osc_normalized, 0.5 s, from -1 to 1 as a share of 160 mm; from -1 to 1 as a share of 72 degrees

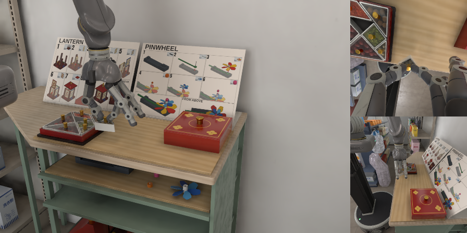R 374 -197 114, 1 -1 -100, -1 -100 1, 9, tips 0 -17 176, 30 107 171, 0 15 178, -30 102 173. Camera -474 -620 480, 90 21 -37, 23 -97 0

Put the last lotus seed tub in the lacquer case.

[0.175, 0.249, 0.100, -0.011, 0.008, 0.665, 1.00, 0.000, 0.000, 0.000, 0.000, 0.000, 0.000, 0.000, 0.000, 0.000, 0.000, -0.028, 0.013]
